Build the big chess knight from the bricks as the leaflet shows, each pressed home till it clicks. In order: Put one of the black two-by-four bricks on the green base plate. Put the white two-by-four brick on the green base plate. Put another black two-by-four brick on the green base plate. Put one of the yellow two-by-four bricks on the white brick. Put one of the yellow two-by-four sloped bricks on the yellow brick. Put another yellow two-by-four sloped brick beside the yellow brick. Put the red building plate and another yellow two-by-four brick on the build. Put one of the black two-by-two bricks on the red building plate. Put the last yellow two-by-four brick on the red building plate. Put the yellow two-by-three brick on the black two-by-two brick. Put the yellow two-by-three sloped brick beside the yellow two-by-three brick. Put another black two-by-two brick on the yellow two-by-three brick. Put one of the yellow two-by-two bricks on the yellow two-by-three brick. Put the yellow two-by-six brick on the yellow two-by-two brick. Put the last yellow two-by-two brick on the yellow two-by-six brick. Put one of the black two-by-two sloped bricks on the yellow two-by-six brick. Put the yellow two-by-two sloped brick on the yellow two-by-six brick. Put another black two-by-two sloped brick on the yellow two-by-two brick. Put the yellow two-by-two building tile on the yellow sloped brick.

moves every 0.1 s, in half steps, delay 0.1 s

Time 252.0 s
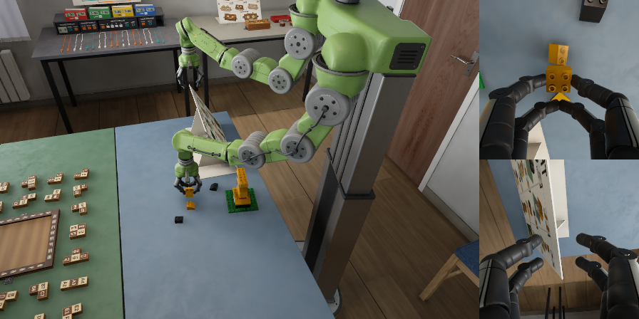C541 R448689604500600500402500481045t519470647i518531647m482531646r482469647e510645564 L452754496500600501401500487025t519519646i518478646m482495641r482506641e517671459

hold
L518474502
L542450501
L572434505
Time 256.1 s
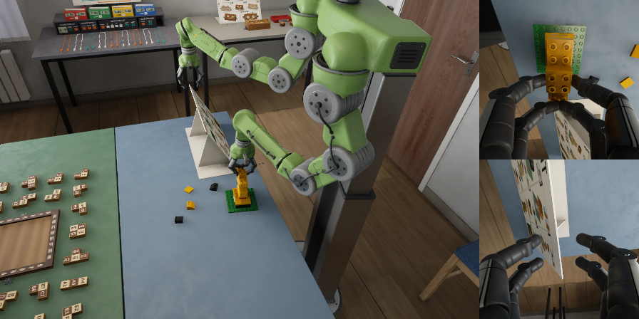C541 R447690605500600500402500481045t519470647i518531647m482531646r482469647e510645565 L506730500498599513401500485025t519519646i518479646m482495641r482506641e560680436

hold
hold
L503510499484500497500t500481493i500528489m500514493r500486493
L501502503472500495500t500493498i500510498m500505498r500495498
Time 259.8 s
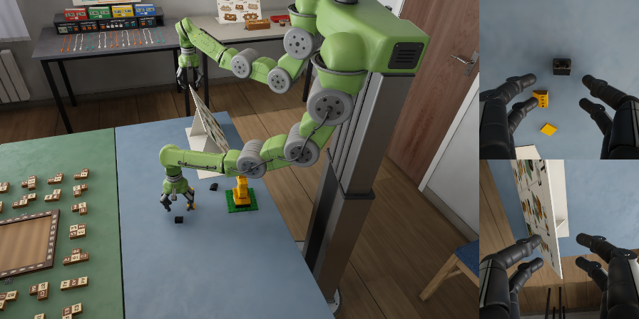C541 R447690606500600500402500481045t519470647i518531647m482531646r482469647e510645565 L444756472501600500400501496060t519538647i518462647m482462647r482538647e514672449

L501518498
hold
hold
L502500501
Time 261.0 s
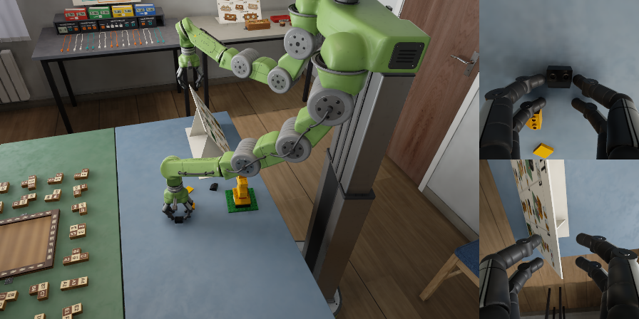C541 R447690606500600500402500481045t519470647i518531647m482531646r482469647e510645565 L444767472500600500400500495031t519523647i518476647m482476647r482524647e511672451

Lt500498500i500503500m500503500r500497500
Lt500492498i500511497m500509498r500491498
Lt500484495i500523492m500516494r500484494
Lt500478491i500531486m500525488r500475488
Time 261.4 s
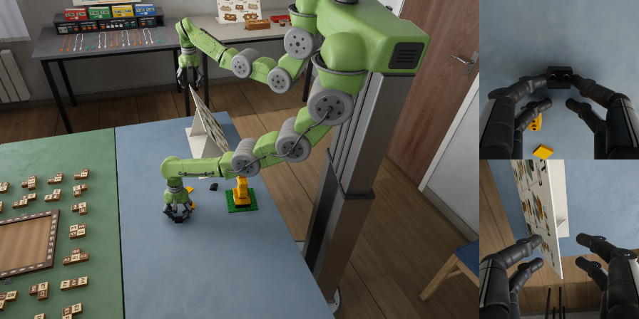C541 R447690606500600500402500481045t519470647i518531647m482531646r482469647e510645565 L444767472500600500400500495027t519521646i518479646m482487644r482513644e511672451

Lt500482493i500525489m500515493r500485493
Lt500485495i500521492m500503499r500496499
Lt500489497i500516495m500498502r500502502
L505496497t500492498i500512497m500495503r500505503
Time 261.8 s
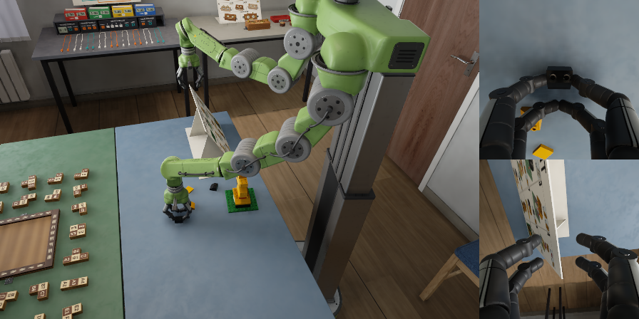C541 R447690606500600500402500481045t519470647i518531647m482531646r482469647e510645565 L444767472500600500400500495026t519521646i518479646m482493641r482506642e511672451

Lt500493498i500509498m500493503r500507503
Lt500494499i500507499m500492503r500508503
Lt500496499i500506499m500493502r500507502
Li500505499m500494502r500506502
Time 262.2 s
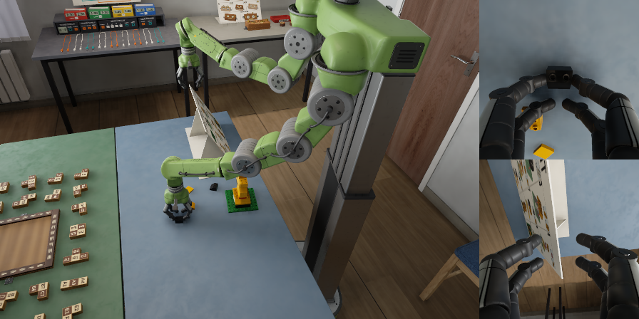C541 R447690606500600500402500481045t519470647i518531647m482531646r482469647e510645565 L444767472500600500400500495028t519521647i518478647m482486645r482514645e511672450

L503492499t500491497i500514495m500504498r500496498
L503482499t500483493i500526489m500517492r500483492
L506464502t500474489i500537482m500529485r500471485
L510444508t500474488i500537481
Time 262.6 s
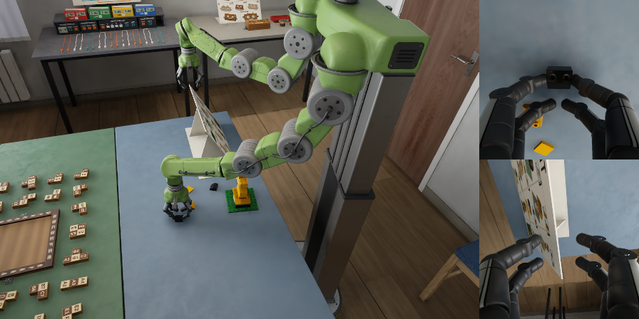C541 R447690606500600500402500481045t519470647i518531647m482531646r482469647e510645565 L444763473500600500400500494026t519520646i518479646m482494641r482506641e513673450

L520424523t500473487i500537481m500518490e527494503
L535408541501498498500t500474488m500518491
L550404559501496498500
L563412570
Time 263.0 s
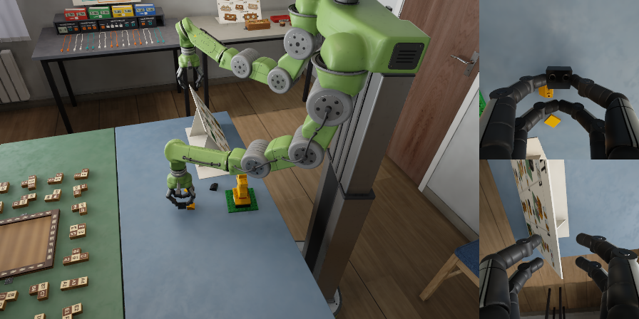C541 R447690606500600500402500481045t519470647i518531647m482531646r482469647e510645565 L450746481499600500400499493025t519520646i518479646m482495641r482505641e522673451

L576424576501496498500
L584436577501496498500
L591446575499496497500
L599454569499496497500
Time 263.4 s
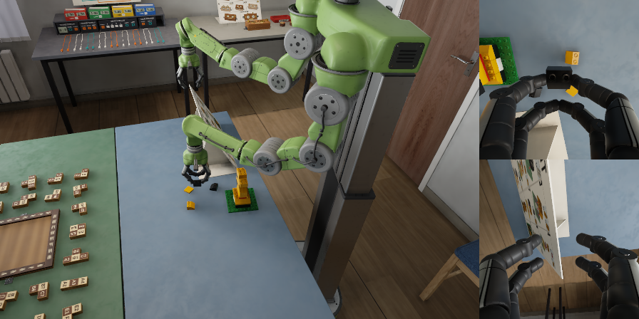C541 R447690606500600500402500481045t519470647i518531647m482531646r482469647e510645565 L467732496499600500400499491025t519520646i518479646m482495641r482505641e532672453

L607460563501496498500
L614468557501496498500
L614474549501496498500
L613482542501496498500
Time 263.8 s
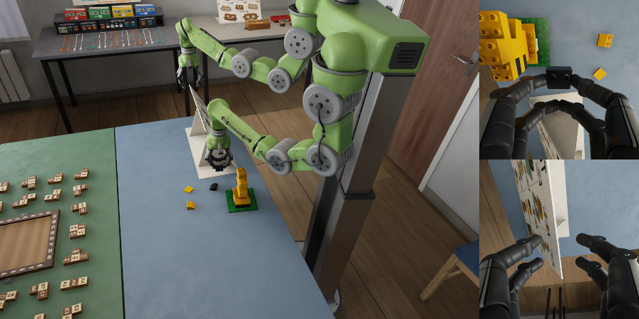C541 R447690606500600500402500481045t519470647i518531647m482531646r482469647e510645565 L489725508499600500401499488025t519520646i518479646m482495641r482505641e543673453

L597492531501496496500
L574502518
L546504509499498497500
L522504503
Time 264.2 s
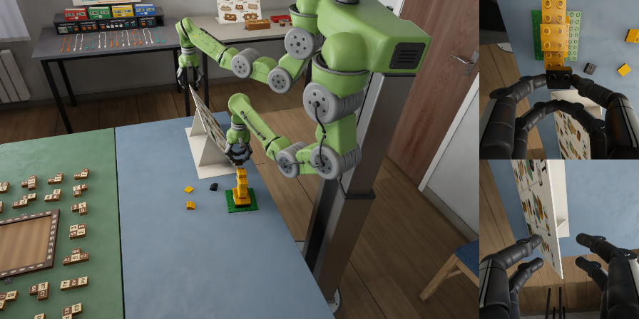C541 R447690606500600500402500481045t519470647i518531647m482531646r482469647e510645565 L505724513500600500401500486025t519520646i518479646m482495641r482505641e549675451

hold
hold
hold
L503502486
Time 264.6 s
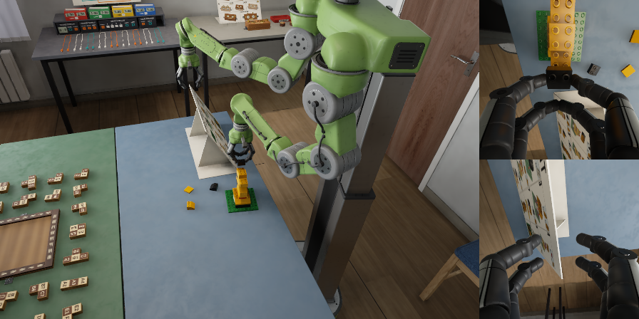C541 R447690606500600500402500481045t519470647i518531647m482531646r482469647e510645565 L505724513500600500401500485025t519520646i518479646m482495641r482505641e549675451

L502506475502502501500
L503512473
L503516480
L502514488
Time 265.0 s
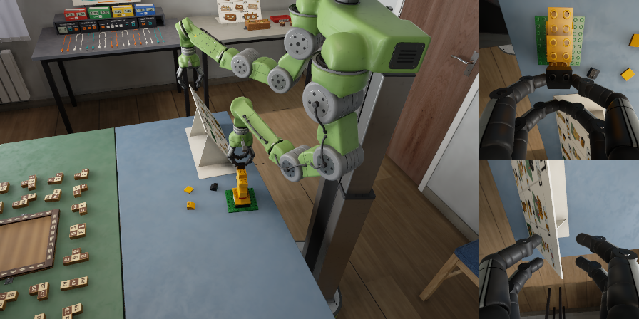C541 R447690606500600500402500481045t519470647i518531647m482531646r482469647e510645565 L505727509500600501401500486025t519520646i518479646m482495641r482505641e551676448

L503512492
L503510497
L503508499
hold
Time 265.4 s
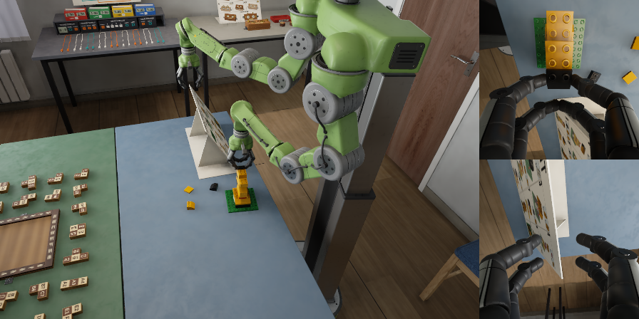C541 R447690606500600500402500481045t519470647i518531647m482531646r482469647e510645565 L505729509500600500401500486025t519520646i518479646m482495641r482505641e551677447

hold
R503498497 L501500496
hold
hold
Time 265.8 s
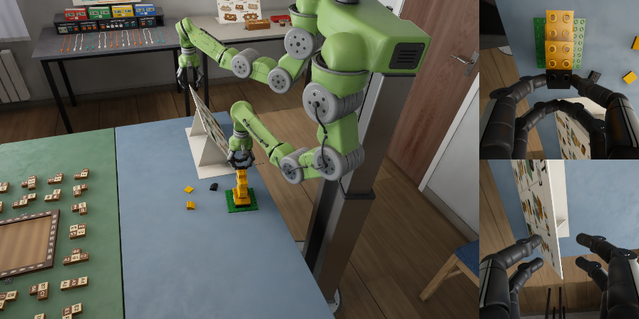C541 R447690606500600500402500481045t519470647i518531647m482531646r482469647e510645565 L505729509500600500401500486025t519520646i518479646m482495641r482505641e551677447

hold
hold
hold
hold
L503508499
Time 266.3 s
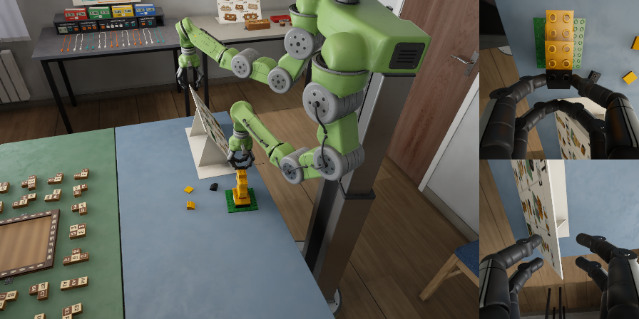C541 R447690606500600500402500481045t519470647i518531647m482531646r482469647e510645565 L505729509500600500401500486025t519520646i518479646m482495641r482505641e551677447

L503514497
L503520497
L504522495
L504520495
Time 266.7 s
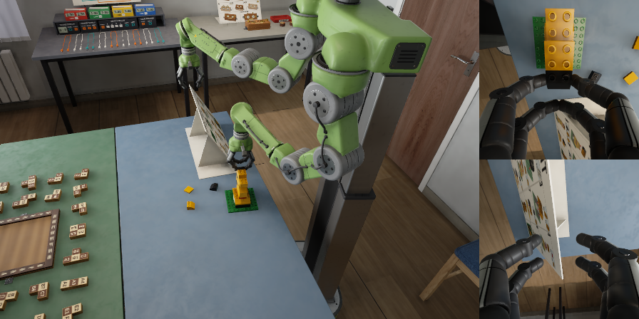C541 R447690606500600500402500481045t519470647i518531647m482531646r482469647e510645565 L505731509500600500401500486025t519519646i518479646m482495641r482505641e551677447

hold
hold
L504506495t499480492i500529488m500514493r500486493
L503498497t500493498i500511497m500505498r500495498
L501498496t500501500i500500501m500499500r500501500
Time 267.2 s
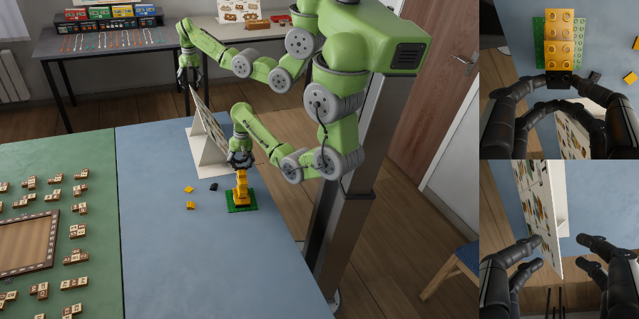C541 R447690606500600500402500481045t519470647i518531647m482531646r482469647e510645565 L505730509500600500401500486025t519520646i518479646m482495641r482506641e551677447

L503498497i500499500m500499500
L503498497t500502500i500499500m500498500r500501500
Lt500502500i500499500m500498500r500502500
Rt500498500i500502500m500501500r500499500 Lt500505499i500495499m500492501r500508501
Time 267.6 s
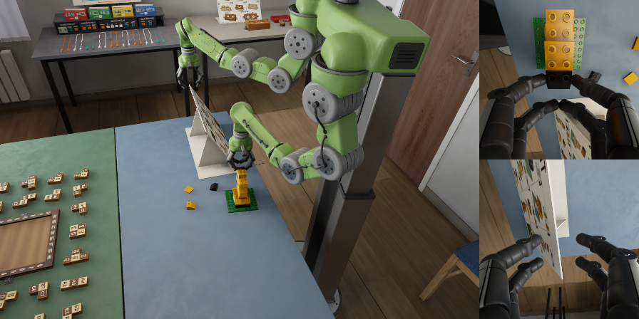C541 R447690606500600500402500481045t519470647i518531647m482531646r482469647e510645565 L505730509500600500401500486030t519522646i518476647m482493642r482508642e551677447

R503496499t500493500i500507500m500507500r500493500 Lt500513500i500489500m500481504r500519504
R503492499t500493500 Lt500513500i500488500m500477504r500523504
Ri500506500 Lt500508500i500493500m500480503r500519503
Lt500502500r500512501
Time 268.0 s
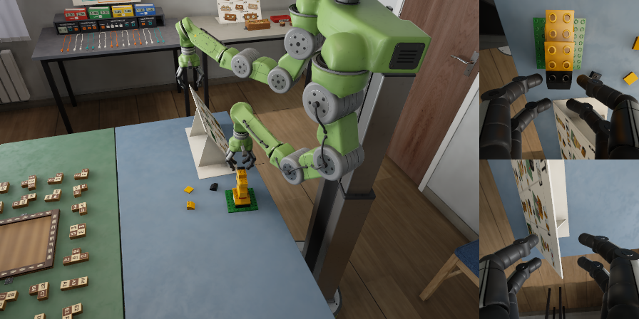C541 R447689606500600500402500481057t519464647i518536647m482536646r482464647e510644565 L505730508500600500401500486052t519535646i518466647m482474646r482526645e551677447

R503498497t500499500 L503498499m500494501r500506501
R501498496 L503496499
R491500482500486500500 L501482498
R476504465500466500500 L501464496m500499500r500501500
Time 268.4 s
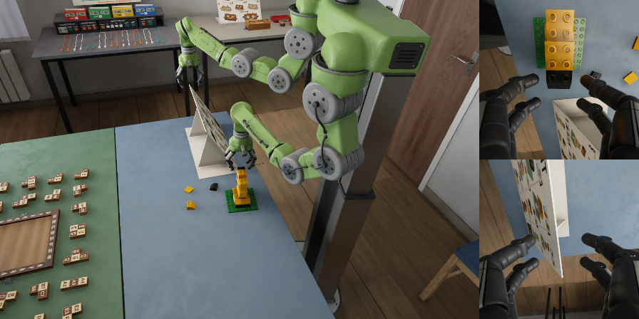C541 R447689606500600500402500480060t519462647i518538647m482538646r482462647e510644564 L505730509500600500401500486054t519535646i518465646m482466647r482534646e551677447

R459516440500442500500 L489454482500494500500
R447528419500422500500 L475456460500486500500
R444536409500410500500 L458472431500476500500
R447540406499408502500 L445492408498468499500
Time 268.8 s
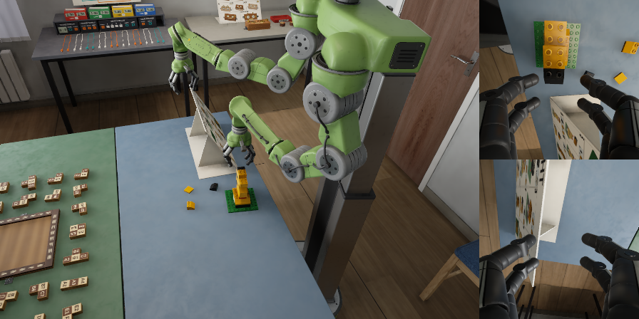C541 R437694593501600500421501439060t519462647i518538647m482538646r482462647e504645558 L501721503500600501402500480054t519535646i518465646m482465647r482535646e551674445

R455542409499408502500 L438506395498464499500
R460542411499406502500 L440512389498462499500
R467544411499406502500e486502461 L447514387500462500500e505500479
R474546409499408502500 L452514385497460501500
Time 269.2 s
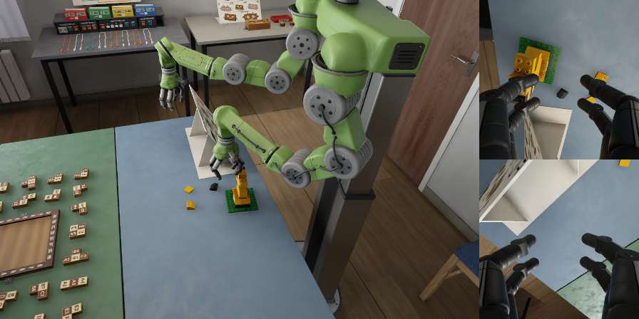C541 R427703574501600500477500403060t519462647i518538647m482538646r482462647e500646550 L488722482501600501411501455054t519535646i518465646m482465647r482535646e552675440

R480546409499408502500 L458514380497460501500
R486546411499408502500 L460516379497460501500
R491546413497406501500 L467518377498460499500
R497546415497406501500 L472518377497460501500
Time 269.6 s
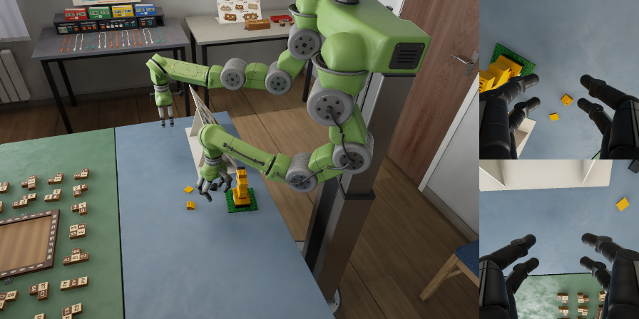C541 R423713556501600500542500409060t519462647i518538647m482538646r482462647e499648542 L479725458501600501427501432054t519535646i518465646m482465647r482535646e552676436

R503548415499406502500 L479518375497460501500
R512548415499408502500 L484518377497460501500
R518548415499408502500 L491520375497460501500
R524548417499406502500 L496522374498460499500
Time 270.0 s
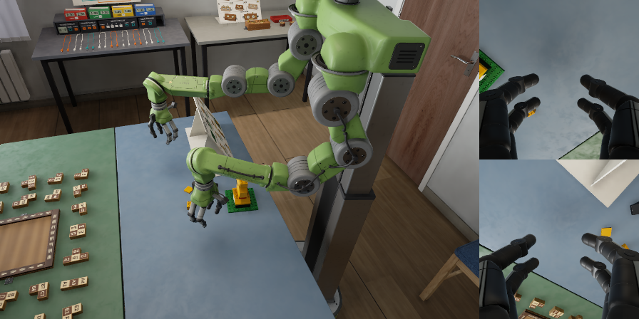C541 R423723538501600500590500456060t519462647i518538647m482538646r482462647e500652534 L475729432500600501449501414054t519535646i518465646m482465647r482535646e551677434

R527548418499406502500 L500522375498460499500
R534550418498408499500 L506520375497460501500
R542552419498408499500 L512522377497460501500
R548550419500408500500 L516524377498462499500
